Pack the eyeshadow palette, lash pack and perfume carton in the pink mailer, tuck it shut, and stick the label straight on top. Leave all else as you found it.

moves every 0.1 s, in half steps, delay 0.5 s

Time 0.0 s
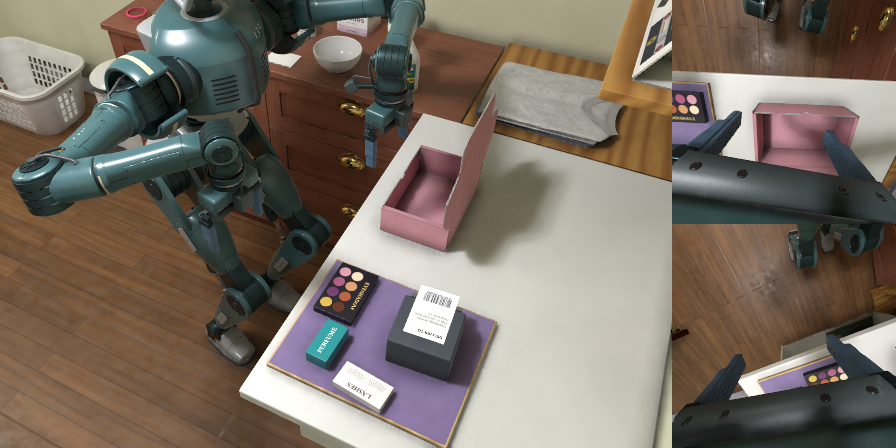C547 R448718450501600500561500579110e375675437 L524715505500600500560500580110e535666578

hold
R500496500 L500496500
R500484500e500484500 L500484500e500484500
R500470500e500468500 L500468500e500468500
R500456500e500458500 L500456500e500456500
R500448500e502454501 L500448500e498452499
R500450500e502456501 L500450500e498456499
R500460500e500462500 L500460500e500462500
R500464500e500464500 L500466500e500464500
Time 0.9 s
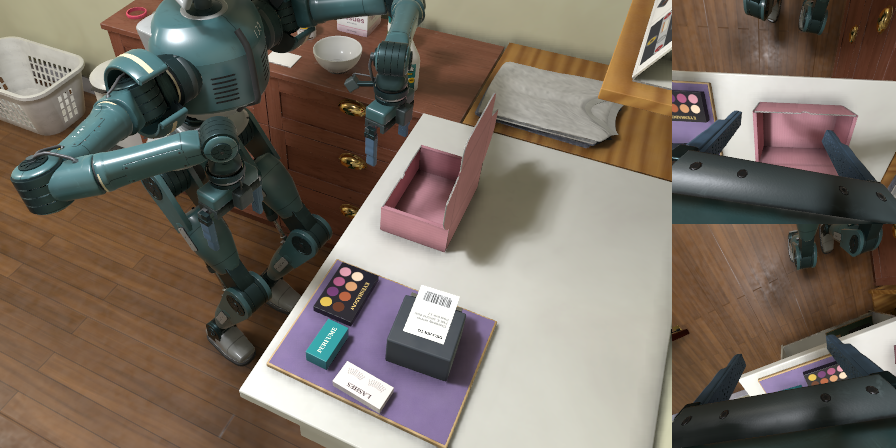C547 R448715450501600500561500579110e375674437 L524712505500600500560500580110e535665578

R500466500e500464500 L500466500e500464500
R500464500e500464500 L500464500e500464500
R500464500e500464500 L500464500e500464500
R500464500e500464500 L500464500e500464500
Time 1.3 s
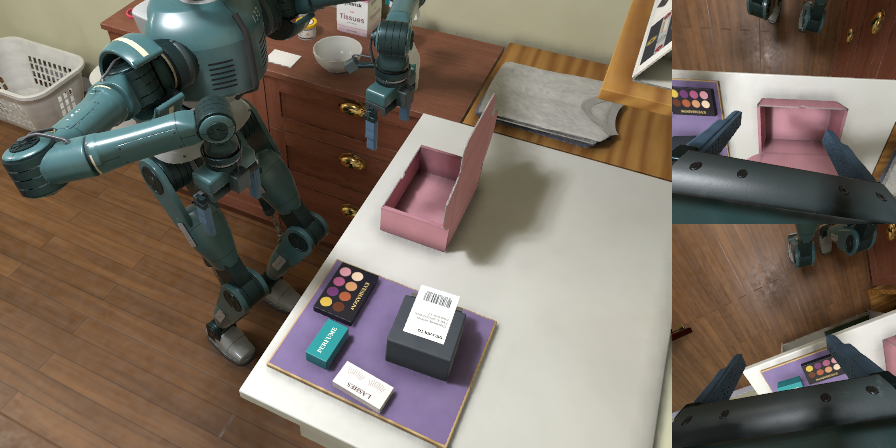C547 R448705450501600500561500579110e375665437 L524702505500600500560500580110e535655578

R500464500e500464500 L500464500e500464500
R500464500e500464500 L500464500e500464500
R500474500e500466500 L500474500e503468499
R500488500e498476499 L500488500e503480499
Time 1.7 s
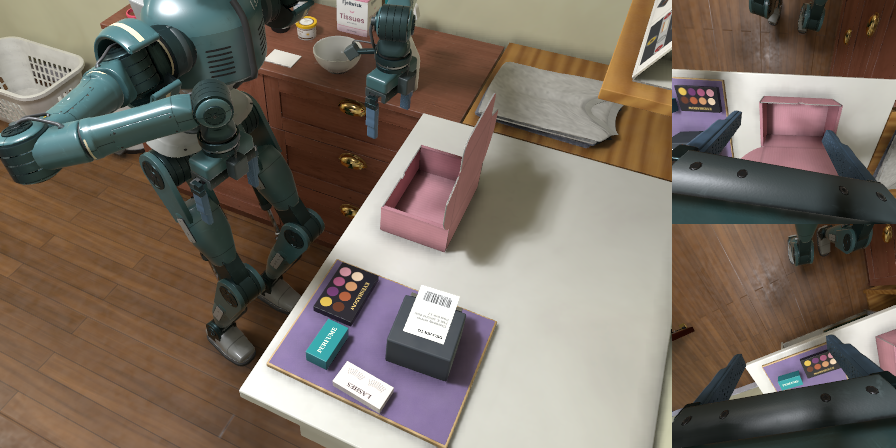C547 R448697450501600500561500579110e375657437 L524694505500600500560500580110e535647578

hold
hold
R500498500
hold
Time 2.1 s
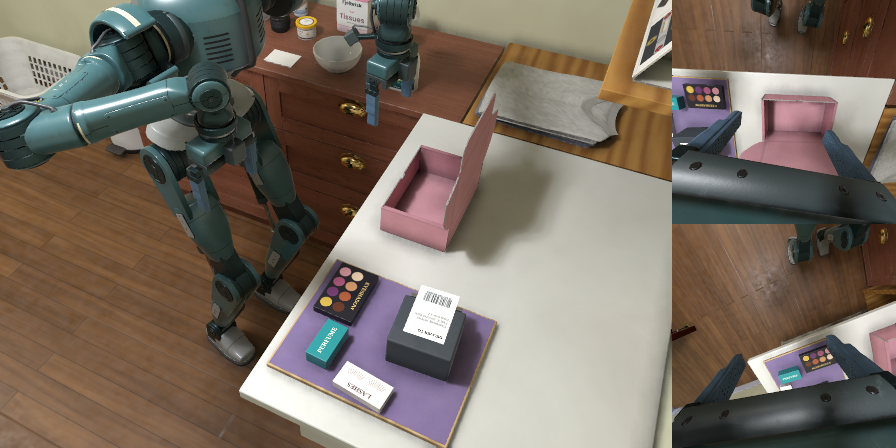C547 R448690450501600500561500579110e375649437 L524687505500600500560500580110e535639578

hold
B503498508
B509495522
B517492539
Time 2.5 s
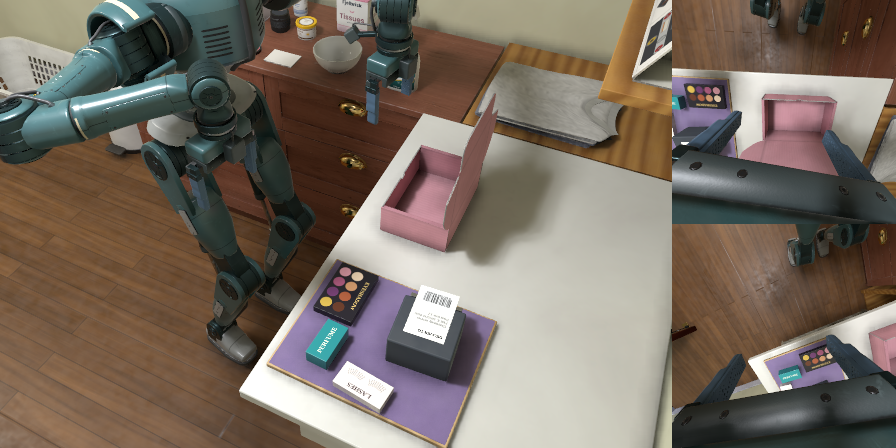C547 R448689450501600500561500579110e375646437 L524686505500600500560500580110e536637578

B523489554
B527487564
B529487568
B530487569
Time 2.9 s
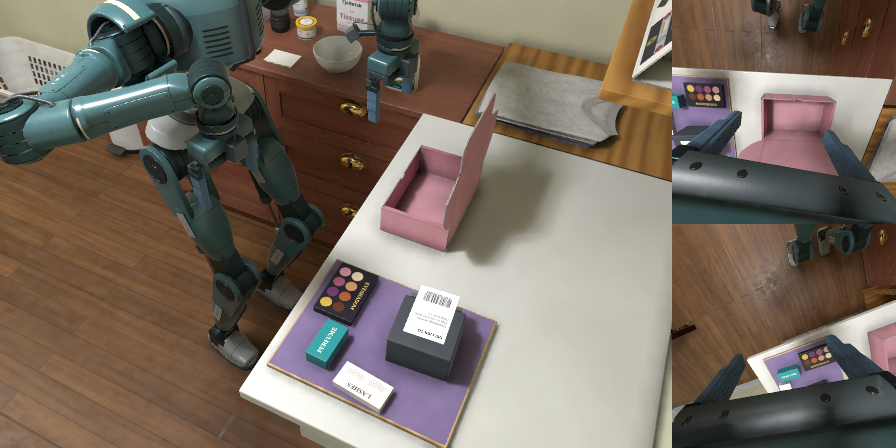C547 R450689450501600500560500580110e376646437 L525686506500600500559500581110e536637579

B527487564
B523489554
B517492541
B510495524
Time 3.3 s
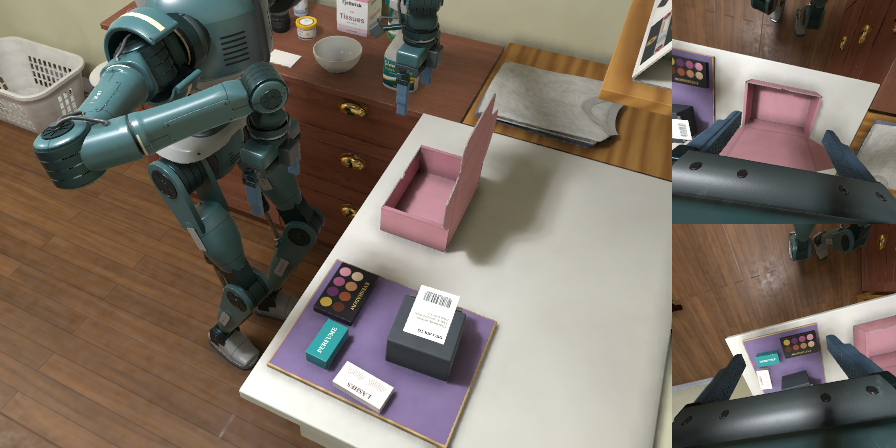C547 R473689447501600500546500589110e399646423 L539686514500600500545500589110e537637587

hold
hold
hold
hold
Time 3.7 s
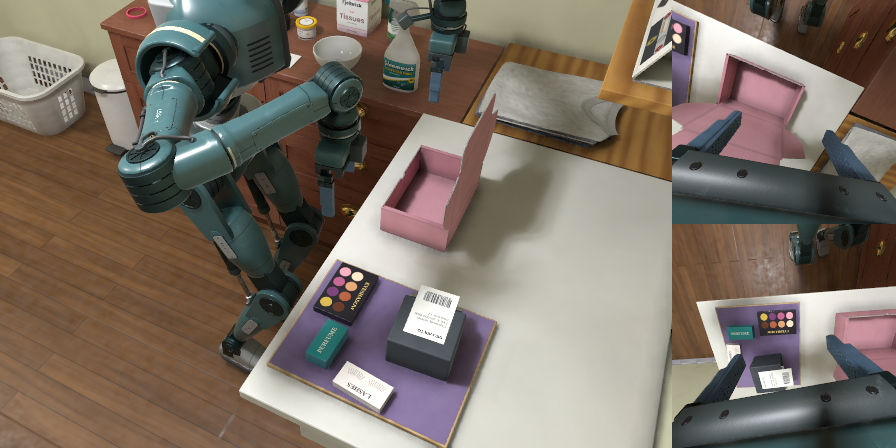C547 R500689447500600500529500596110e432646411 L552686525500600500529500596110e537637597

hold
hold
hold
hold
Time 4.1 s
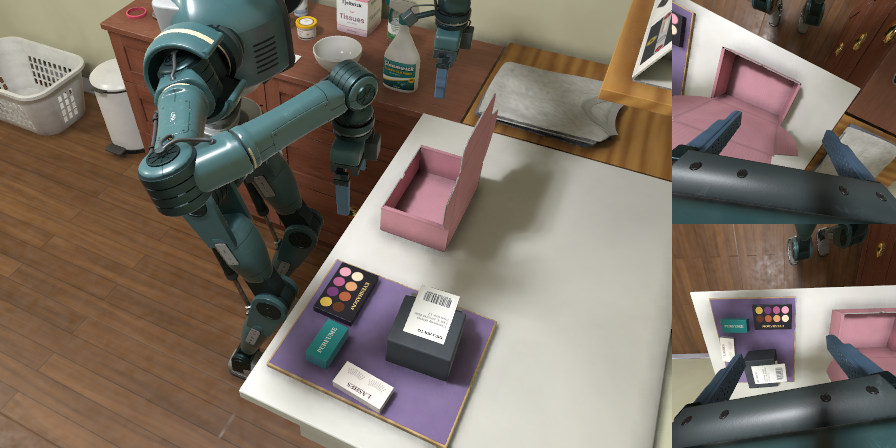C547 R503689448501600500527500596110e440646409 L554686527500600500526500597110e537637600

R500504500500504500500
R503508499500510500500
R504516498500518500500
R507522497503528499500e503518499
R508528496503536499500e504530498
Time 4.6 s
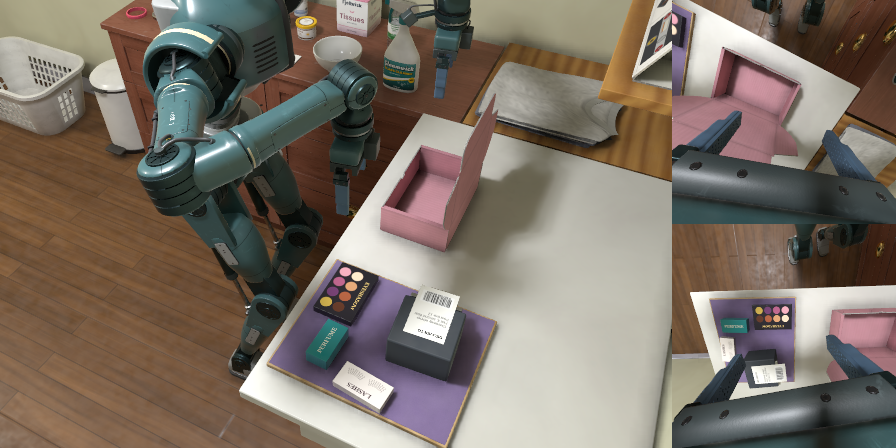C547 R503689448501600500527500596110e440646409 L554686527500600500526500597110e537637600

R508534496503542499500e504532498
R507540493502550501500e499530497
R506546492502556501500e497530498
R506550492502562501500e494534498 Le500504500
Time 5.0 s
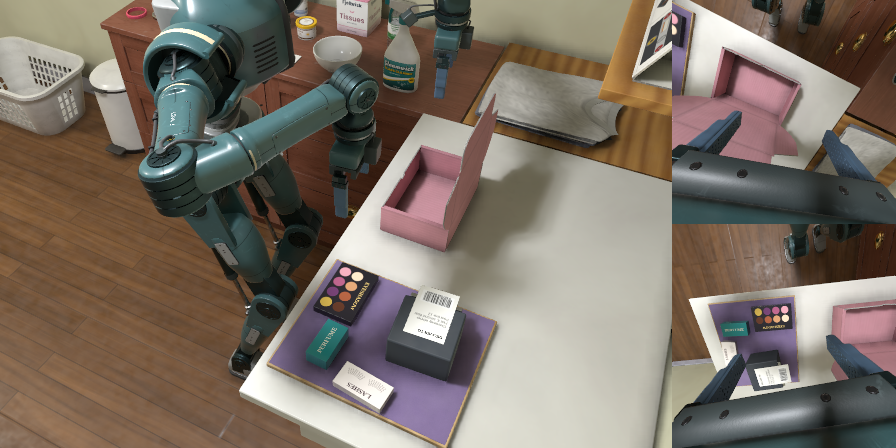C547 R504691448501600500536500593110e440647409 L554686527500600500526500597110e537637599

R504552491502566501500e493534500
R499554487500568500500e486536500
R497554486500568500500e487536501
R496554485499566502500e487534501
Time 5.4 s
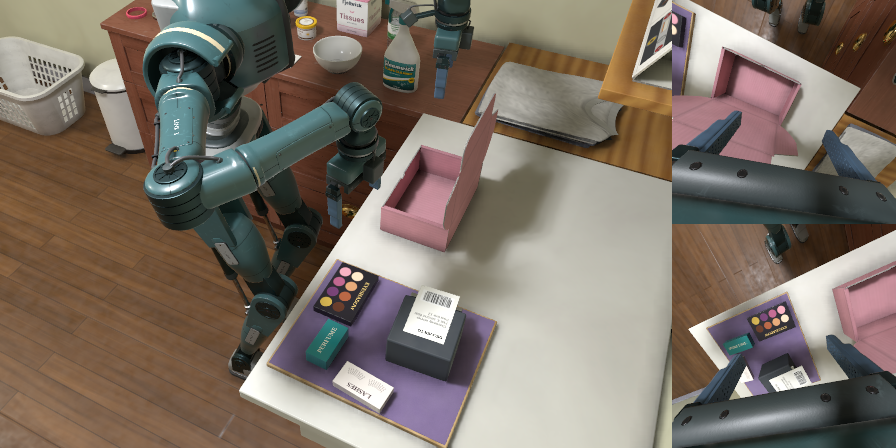C547 R506699447501600502565498576110e441653408 L554686527500600500526500597110e537637600

R494552484499566502500e484532502
R489550483499564502500e483528503
R487546484499560502500e483524503
R487542484499554502500e483522503
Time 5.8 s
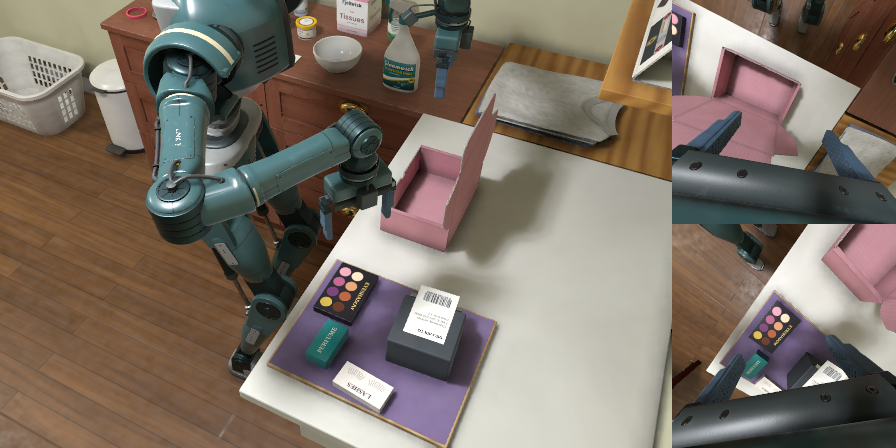C547 R506710444501600503593498537110e439661408 L554686527500600500526500597110e537637599

R488534485497546501500e482518502
R489528488497538501500e486514503
R491522492497528501500e492508502
R493516493499520502500e494506501
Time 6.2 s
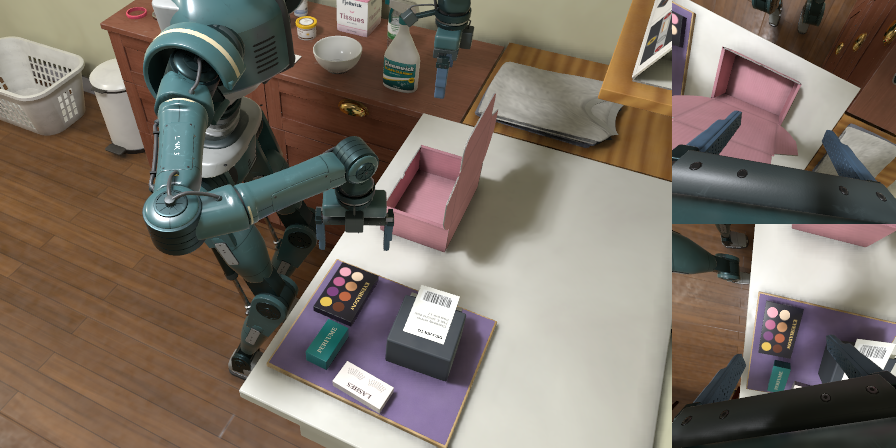C547 R504721441501600502600500490110e436667409 L554686527500600500526500597110e537637599

R496508495500512500500
hold
hold
hold
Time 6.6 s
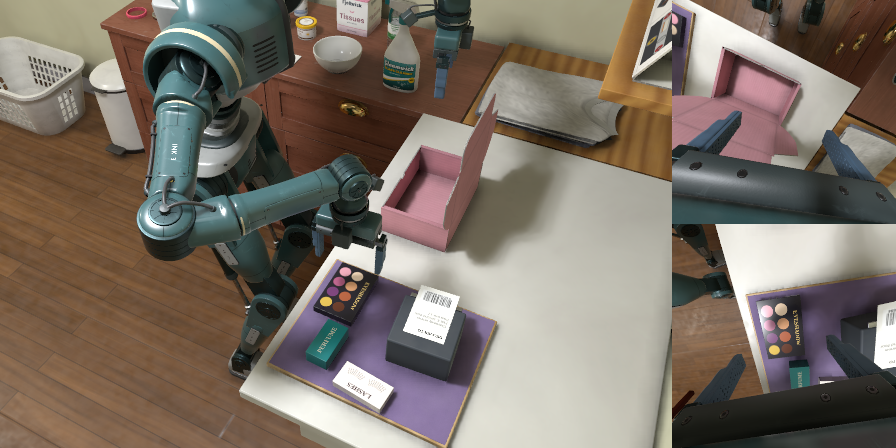C547 R502728438500600500591500459110e432671409 L554686527500600500526500597110e537637600

R501522503499498502497
R499546504
R500568507
R500576507
R499572504
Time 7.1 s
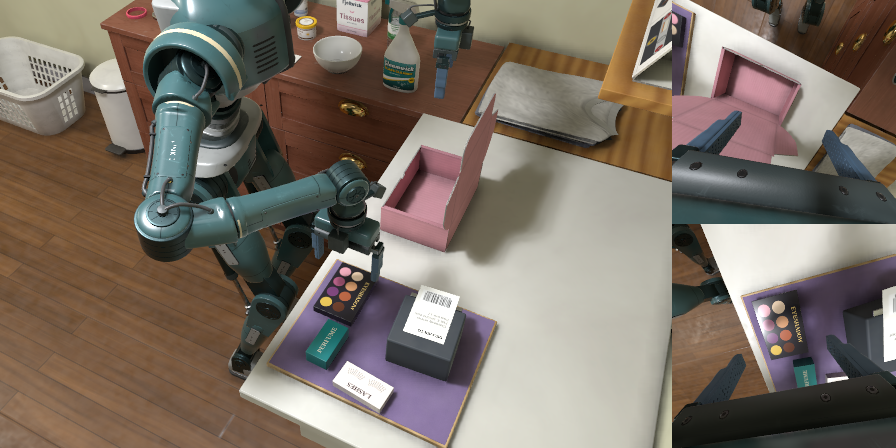C547 R501730437500600500588500452110e431672409 L554686527500600500526500597110e537637600

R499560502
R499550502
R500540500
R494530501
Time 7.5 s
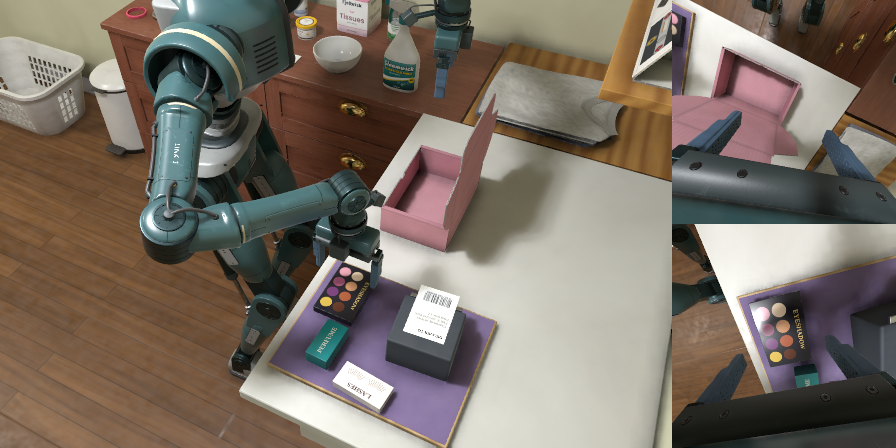C547 R501738438499600500588500453107e432675410 L554686527500600500526500597110e537637599

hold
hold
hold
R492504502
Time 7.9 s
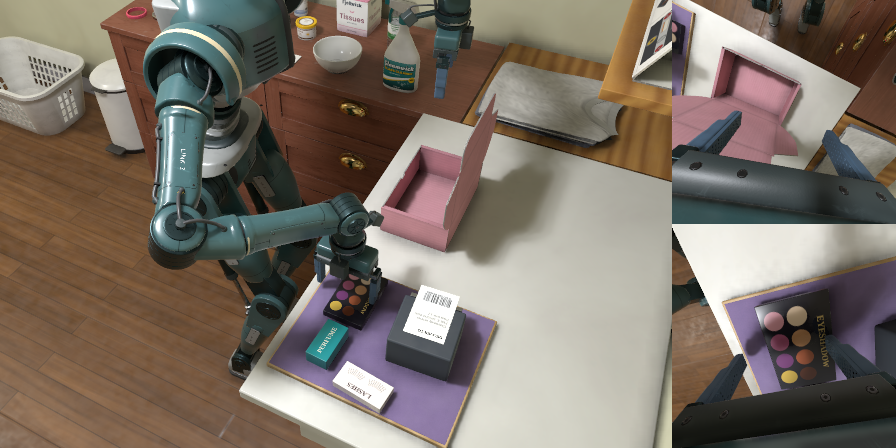C547 R502751439501600499588499453107e434680411 L554686527500600500526500597110e537637599

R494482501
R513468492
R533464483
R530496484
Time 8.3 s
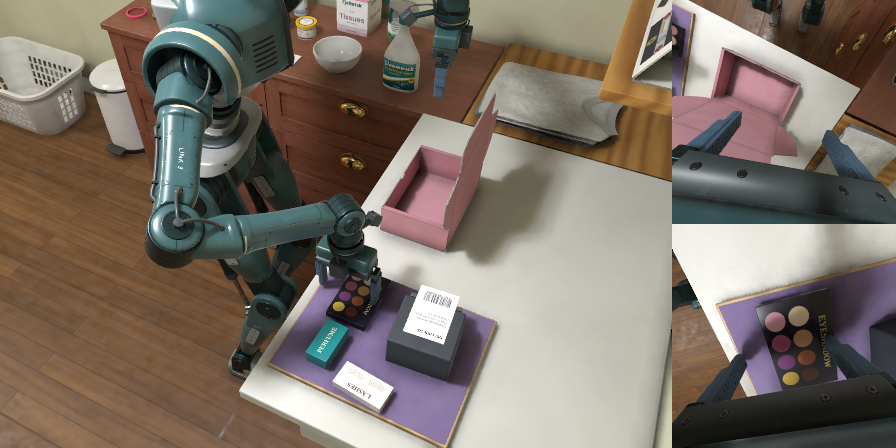C547 R502752438505600497588495453107e433679411 L553686527501600500526500597110e537637599

R518530491
R508544496500498500500
R503538499500498500500
R498530499
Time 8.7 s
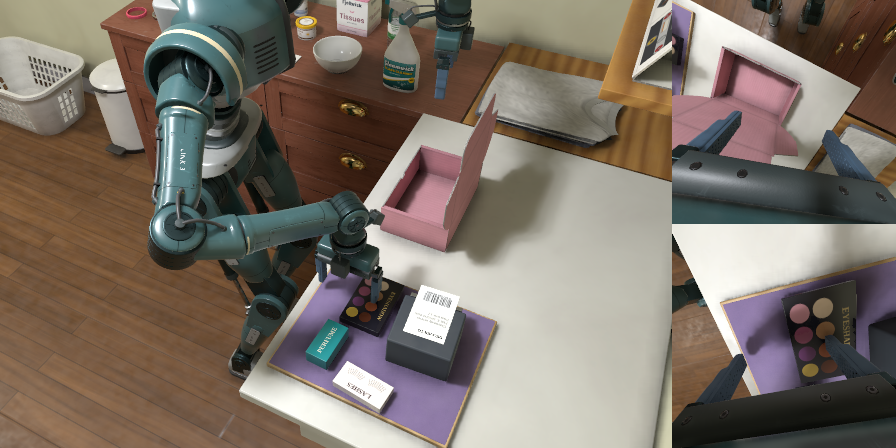C547 R503748438501600499588499453107e434679411 L554686527500600500526500597110e537637599

R498530499
R497528501
hold
R497524501503500509497
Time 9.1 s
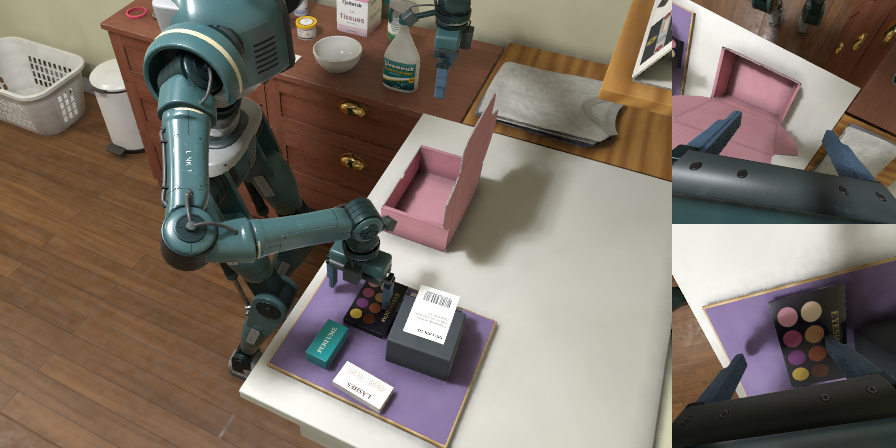C547 R508751435500600500588500453105e437682412 L554686527500600500526500597110e537637599

R499512502
R499496502
R496480502
R499464502
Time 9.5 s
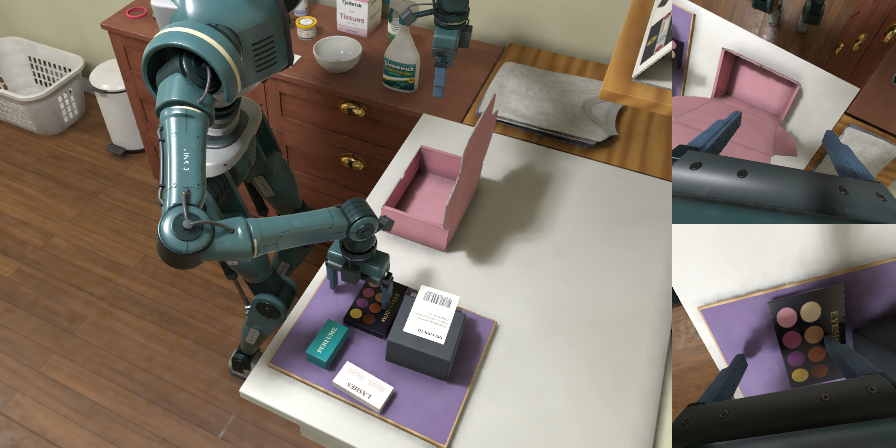C547 R508751435504600498588496453105e436682412 L553686527501600500526500597110e537637599

R500462500
R501472503
R512484515
R524492526
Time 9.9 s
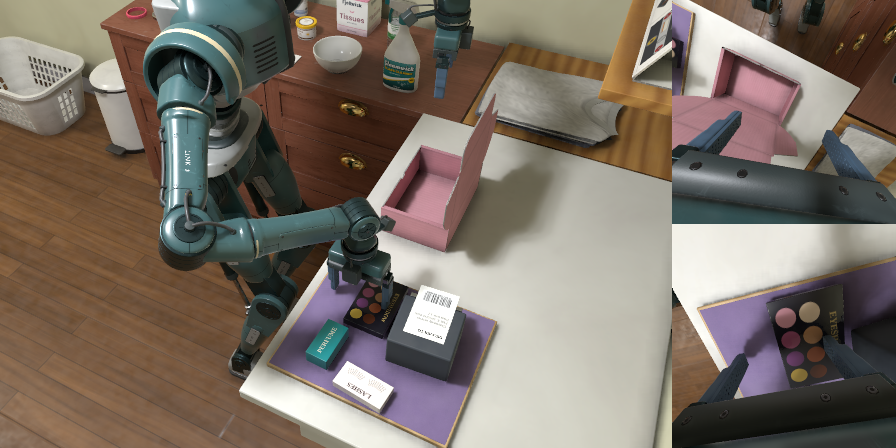C547 R508751435502600498588497453103e437682412 L554686527500600500526500597110e537637600

R537496524
R543498514
R543498500
R536500490
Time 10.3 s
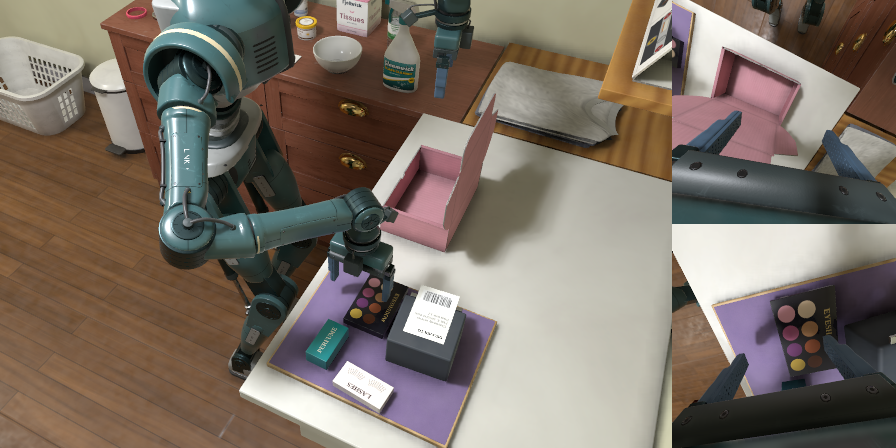C547 R508744436500600499588500453102e437680412 L554686527500600500526500597110e537637599

R520500492
hold
R500500500
hold
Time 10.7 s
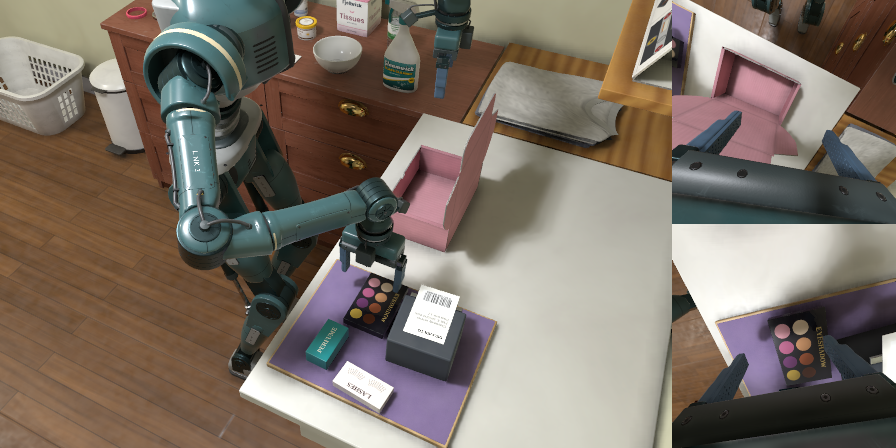C547 R515743440499600499588500453102e445683414 L554686527500600500526500597110e537637599

R500504500
R498516499
R497532498503500499500
R497540498
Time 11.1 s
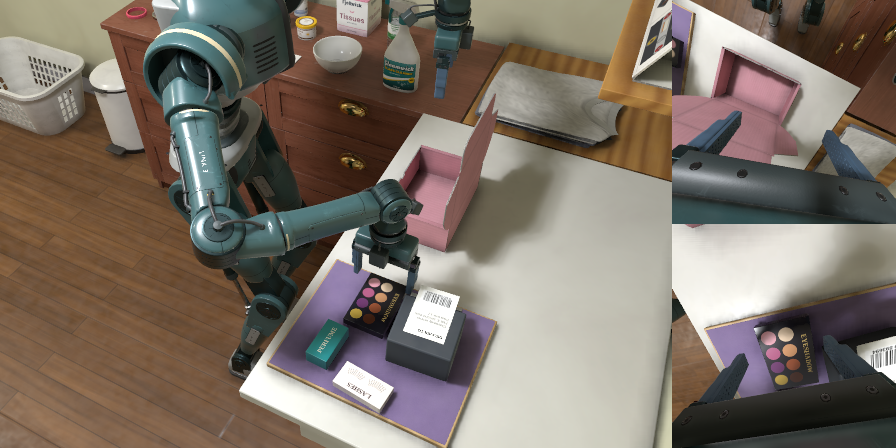C547 R520743439499600499589500453102e449684415 L554686527500600500526500597110e537637599

R498542499
R500538500
R500530500
R500518500
